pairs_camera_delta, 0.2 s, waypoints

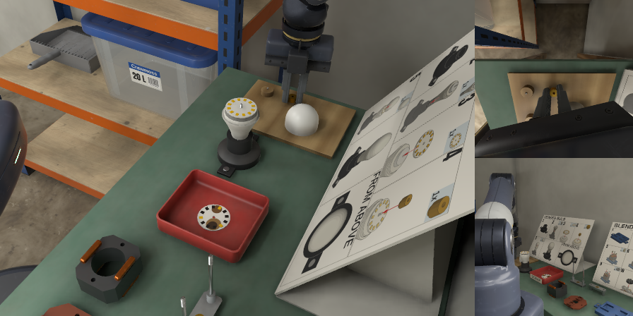R 102 -116 872, -3 71 70, 98 14 -10, 14. Camera 547, 3 -71 -70

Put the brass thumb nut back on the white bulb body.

position x=+1 y=-15 z=-16 rotation rx=+0.0 ry=-0.8 rz=-0.7 grip=-4
